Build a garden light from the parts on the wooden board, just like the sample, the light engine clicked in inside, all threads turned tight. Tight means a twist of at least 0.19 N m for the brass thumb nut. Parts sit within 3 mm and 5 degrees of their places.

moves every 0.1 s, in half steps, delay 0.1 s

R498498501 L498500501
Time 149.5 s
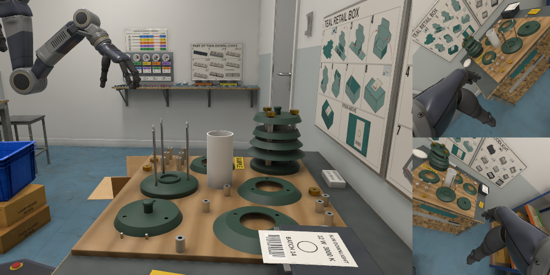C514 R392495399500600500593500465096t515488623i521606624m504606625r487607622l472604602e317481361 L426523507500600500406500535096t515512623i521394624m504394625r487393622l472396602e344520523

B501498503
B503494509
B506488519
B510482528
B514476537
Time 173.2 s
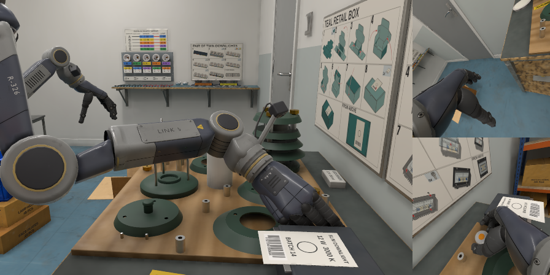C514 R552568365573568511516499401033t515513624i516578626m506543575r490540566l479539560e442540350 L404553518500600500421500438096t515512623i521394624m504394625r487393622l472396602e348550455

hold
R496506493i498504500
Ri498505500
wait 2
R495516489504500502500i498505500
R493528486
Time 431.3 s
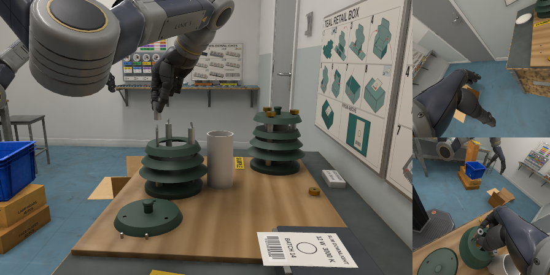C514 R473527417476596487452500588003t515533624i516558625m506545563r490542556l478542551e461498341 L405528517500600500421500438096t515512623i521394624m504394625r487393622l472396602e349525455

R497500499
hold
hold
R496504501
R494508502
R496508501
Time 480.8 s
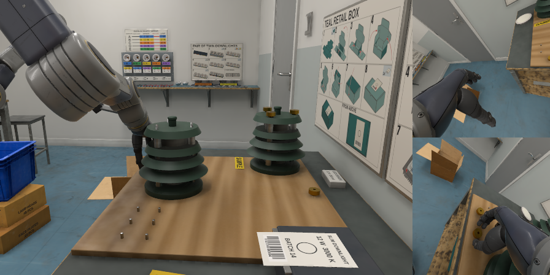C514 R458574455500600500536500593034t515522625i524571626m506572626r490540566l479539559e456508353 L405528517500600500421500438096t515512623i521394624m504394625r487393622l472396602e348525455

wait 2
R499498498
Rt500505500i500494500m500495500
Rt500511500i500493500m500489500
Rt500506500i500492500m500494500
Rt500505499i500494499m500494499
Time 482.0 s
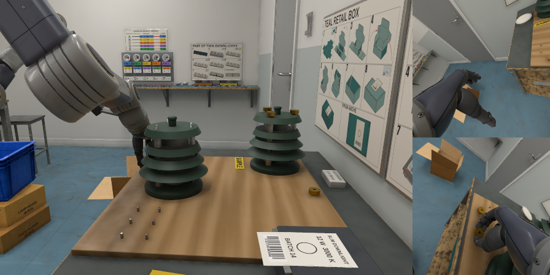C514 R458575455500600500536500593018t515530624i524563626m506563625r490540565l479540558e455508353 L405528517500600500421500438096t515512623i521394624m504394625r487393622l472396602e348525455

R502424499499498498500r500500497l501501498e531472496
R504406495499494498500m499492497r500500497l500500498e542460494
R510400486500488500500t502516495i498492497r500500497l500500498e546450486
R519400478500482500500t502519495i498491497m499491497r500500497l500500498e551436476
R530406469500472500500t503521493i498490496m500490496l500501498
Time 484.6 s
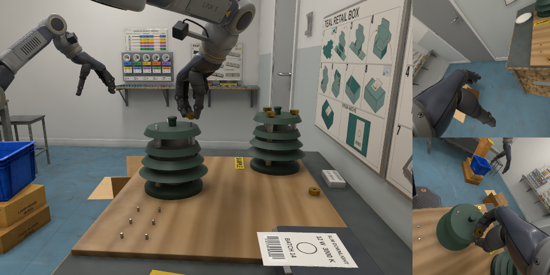C514 R492532423500600500437500578017t515530624i524563625m506563625r490543556l478542551e474476338 L405530517500600500421500438096t515512623i521394624m504394625r487393622l472396602e348526455

Re507514500 L498530501e502532503
Re507518500 L498534501e502536503
Re506520501 L497536499e501538502
Re506520501 L497536499e501538502
Re506518501 L497536499e501538502
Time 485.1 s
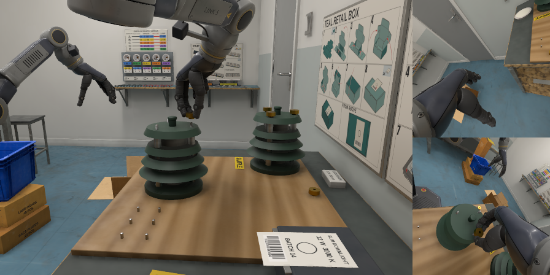C514 R492531423500600500437500578017t515530624i524563625m506563625r490543556l478542551e475480337 L405539517500600500421500438096t515512623i521394624m504394625r487393622l472396602e348535455

Re507518503 L497534499e501534502
Re505516504 L497528499e501530502
R497500499e505512504 L497522499e501524502
Re502510503 L497516499e501516502
Le501508502
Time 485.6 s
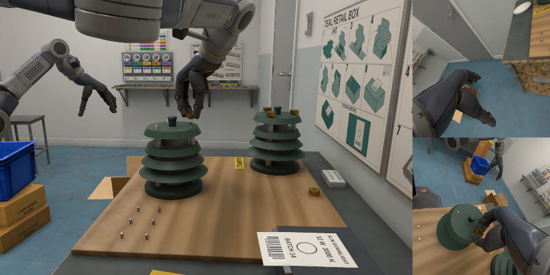C514 R492531423500600500437500578017t515530624i524563625m506563625r490543556l478542551e476485337 L405547517500600500421500438096t515512623i521394624m504394625r487393622l472396602e348544455

hold
hold
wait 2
R498500501 L500496500
Re501494504 L500488500e501488502
R497500499e499490503 L497482499e499480498
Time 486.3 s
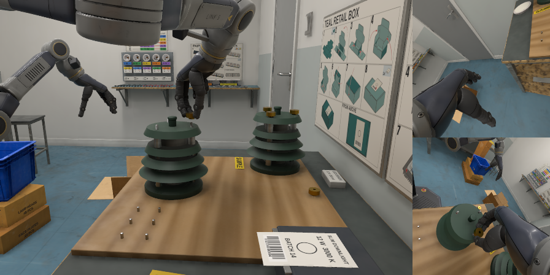C514 R492531423500600500437500578017t515530624i524563625m506563625r490543556l478542551e477486337 L405547517500600500421500438096t515512623i521394624m504394625r487393622l472396602e349545456

Re498488504 L497480499e498476497
Re498488504 L497476499e500474500
R497500499e498484504 L497470499e500470500
Re498482504 L497466499e500466500
Re496482505 L497464499e500464500
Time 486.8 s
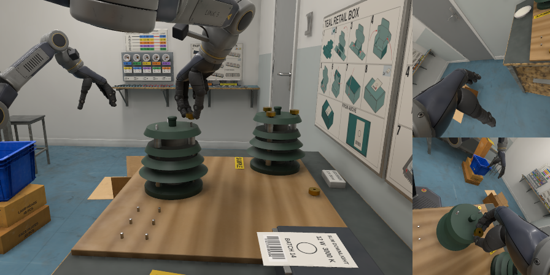C514 R492531423500600500437500578017t515530624i524563625m506563625r490543556l478542551e476482337 L405540517500600500421500438096t515512623i521394624m504394625r487393622l472396602e348538455

Re496482505 L497462499e501462502
R497500499e496480505 L497458499e502460503
Re496480508 L498456501e502460503
Re496480508 L498458501e502458503
Re496478508 L497458499e501458502
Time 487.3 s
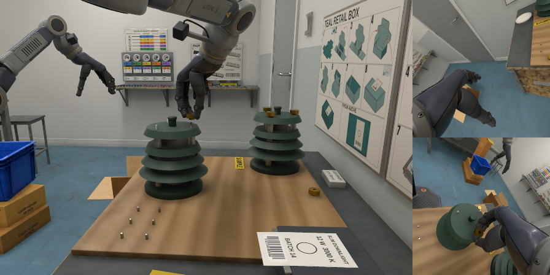C514 R492532423500600500437500578017t515530624i524563625m506563625r490543556l478542551e474477338 L405528517500600500421500438096t515512623i521394624m504394625r487393622l472396602e349528456

Re496476508 L497458499e501458502
R497498499e496478508 L497460499e500458500
Re496478508 L497462499e499460498
Re497478509 L497464499e499462498
Re497480509 L497468499e500466500
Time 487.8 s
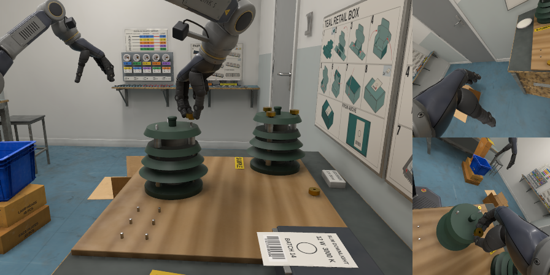C514 R492532423500600500437500578017t515530624i524563625m506563625r490543556l478542551e473470340 L405517517500600500421500438096t515512623i521394624m504394625r487393622l472396602e349516456

R497498499e497484507 L497472499e500472500
Re497488507 L499476498e501478502
Re499490506 L499480498e501482502
L497486499e501486502
R497496499 L497492499e501492502
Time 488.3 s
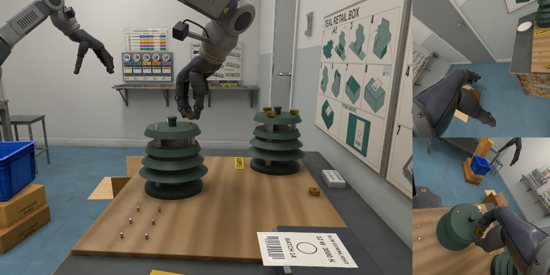C514 R492532423500600500437500578017t515530624i524563625m506563625r490543556l478542551e472466341 L405511517500600500421500438096t515512623i521394624m504394625r487393622l472396602e348509455

hold
hold
hold
Re490522507
Re481540510
Re479542512
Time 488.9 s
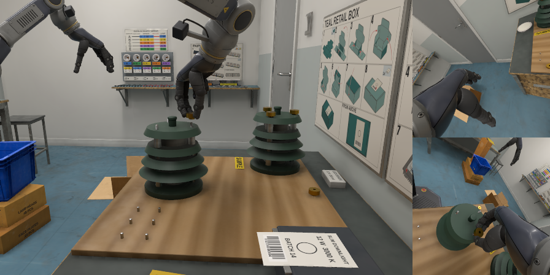C514 R492531423500600500437500578017t515530624i524563625m506562625r490543556l478542551e471468341 L405510517500600500421500438096t515512623i521394624m504394625r487393622l472396602e348508455

Re481538515
L498498501
hold
hold
hold
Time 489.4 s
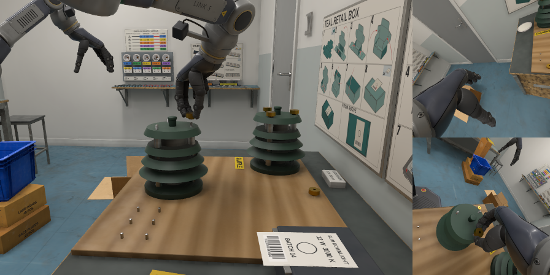C514 R492531423500600500437500578017t515530624i524563625m506562625r490543556l478542551e467475343 L405510517500600500421500438096t515512623i521394624m504394625r487393622l472396602e348507455

R499502498
R499506498
R497508499
R497508499
R497508499
R497508499
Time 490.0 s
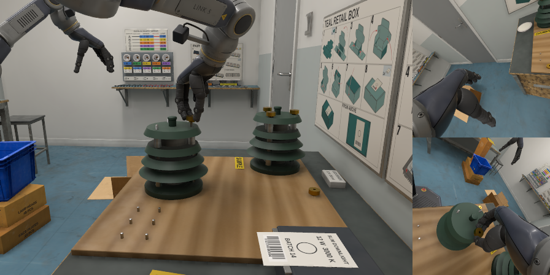C514 R492533423500600500437500578017t515530624i524563625m506562625r490543556l478542551e466476344 L405510517500600500421500438096t515512623i521394624m504394625r487393622l472396602e348508455

R497506499
R497502499
R499500498
R499500498
Ri498491498m500492497
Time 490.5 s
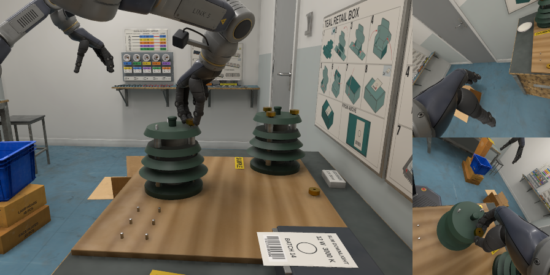C514 R492535423500600500437500578017t515530624i524563625m506563625r490543556l478542551e466476344 L405510517500600500421500438096t515512623i521394624m504394625r487393622l472396602e348508455

Rt501515496
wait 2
R499500498499542498500t501513496i498492497m500493497
R499500498499582498500m500494498
R498500497500594500500
R498500497500596500500t501515496m500493498
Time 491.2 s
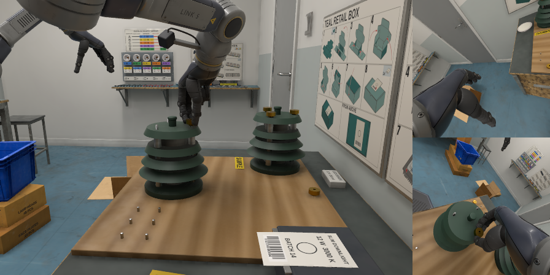C514 R492535423501600500463501593018t515530624i523563625m506563625r490543556l478542551e459481338 L405510518500600500421500438096t515512623i521394624m504394625r487393622l472396602e348508455

R496500498500596500500i499491498m500491497
R496500498500596500500
R496500498499596498500
R497500499499596498500t502514496
R497500499500596500500
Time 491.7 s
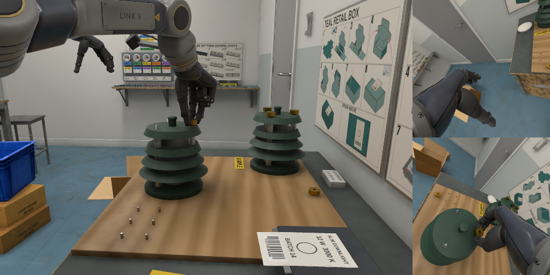C514 R492535423500600500551500586018t515530624i524563626m507564626r490543556l478542551e438494335 L405510518500600500421500438096t515512623i521394624m504394625r487393622l472396602e348507455

R497500499500596500500
R496500498497594499500e469530576
R496500498497594499500
R496502498498592501500e554494546
R496502498498592501500
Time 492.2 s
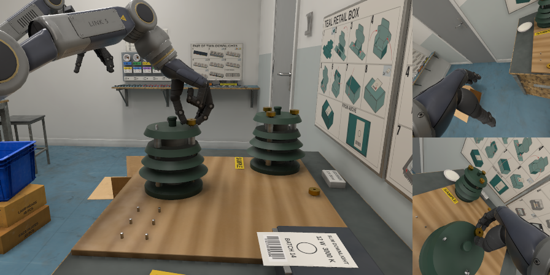C514 R492535423500600500599500513018t515530624i524562626m507563626r490543556l478542551e426505354 L405510518500600500421500438096t515512623i521394624m504394625r487393622l472396602e348508455

R496500498498594501500
R496500501500592500500
R496500501499562498500
R496498501500524500500
hold
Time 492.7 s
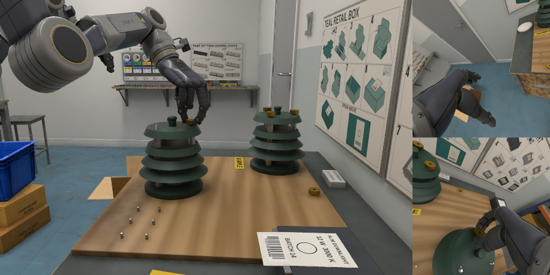C514 R492535424501600499579499438018t515530624i524562626m507563626r490543556l478542551e442501369 L405510518500600500421500438096t515512623i521394624m504394625r487393622l472396602e348507455

R496500498
Rt502512496i499493497m499494497
Rt501505499i499497499m500497499
Rt500499500i500501500m500501500
Rt500498500i500502500m500502500
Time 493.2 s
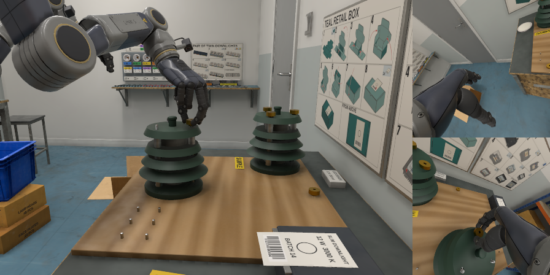C514 R492535424500600500577500436019t515530624i524563626m507564626r490543556l478542551e442500369 L405510518500600500421500438096t515512623i521394624m504394625r487393622l472396602e348507455

Rt500497500i500503500m500503500
Rt500496500i500503500m500504500
Rt500497500i500503500
hold
Rr500499502l501498502
Rt500501500r500498506l500499503e511496498
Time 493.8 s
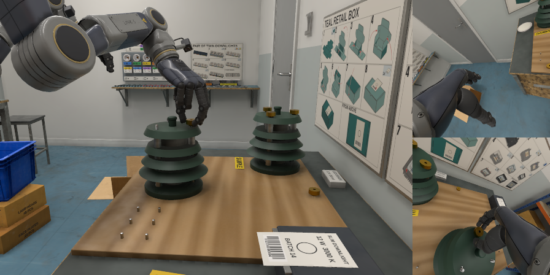C514 R491535424500600500578500437028t515525624i524568626m507569626r490543556l478542551e442500369 L405510518500600500421500438096t515512623i521394624m504394625r487393622l472396602e348507455

R502496499500494500500m500499499r500499504l501498506
R502496496500462500500i500499499r500499503l500499504
R499496498500424500500r500500502
R496496498500404500500l500500502e431522435
R496494498500400500500r500500502
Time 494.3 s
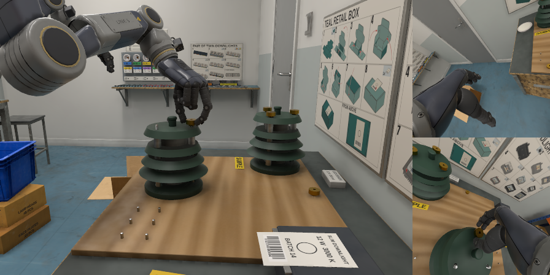C514 R492535424500600500593500462026t515526624i524568625m507568625r490541562l478540557e438502363 L405510518500600500421500438096t515512623i521394624m504394625r487393622l472396602e348508455

R498494497502400499500r500500502e430512455
R499496498502400499500r500500502l500500501
R500496500502400499500r500500502l500500501e508482440
R500496500500400500500
R499500496500400500500r500499501
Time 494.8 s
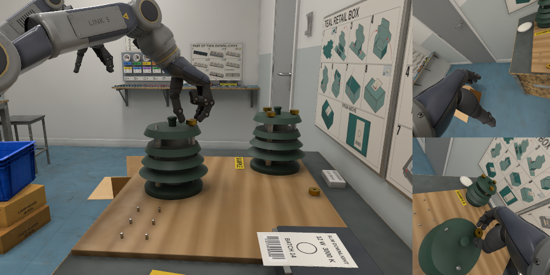C514 R491534424500600500584500554026t515526624i524568625m507568625r490541565l478539559e426503348 L405510518500600500421500438096t515512623i521394624m504394625r487393622l472396602e348508456

R498502494501400502500
R499500496501400502500
R501496497501400502500
R500496500501400502500
R499496503501400502500
